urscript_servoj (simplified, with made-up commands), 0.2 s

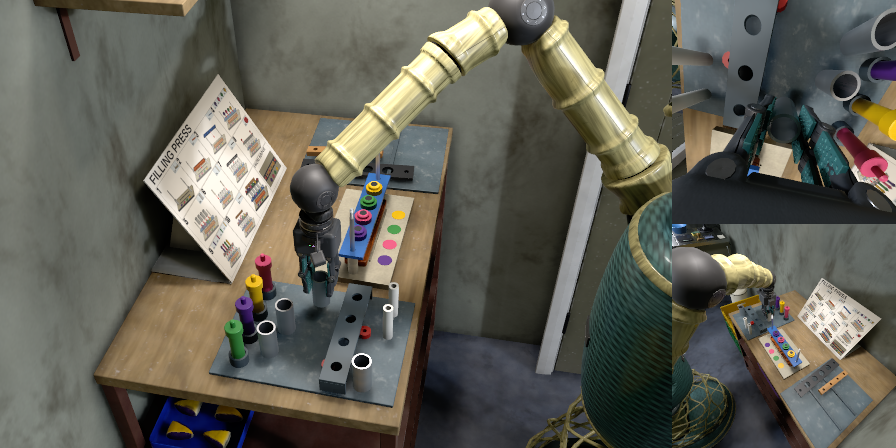R joints 142 7 37 97 -31 -58 -45, 721 29 100, 0 1 -100, 100 0 0, 33. Torso joints 475. Camera 405 997 1140, 21 -72 -66, -97 -25 -3
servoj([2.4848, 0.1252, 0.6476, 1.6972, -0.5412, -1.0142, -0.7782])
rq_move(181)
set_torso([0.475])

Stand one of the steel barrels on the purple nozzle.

servoj([2.5348, 0.1512, 0.6618, 1.6730, -0.5160, -1.0938, -0.8055])
rq_move(190)
